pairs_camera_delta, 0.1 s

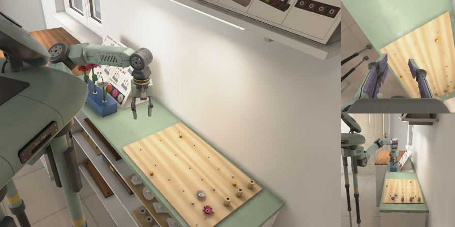R -120 -4 1156, -4 81 59, 99 -6 16, 50. Base. Camera 878, 7 -80 -59

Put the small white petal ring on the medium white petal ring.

position x=+34 y=+35 z=-20 rotation rx=-0.3 ry=-0.6 rz=+0.0 | base forward=+0 left=+0 turn_left=+0.0
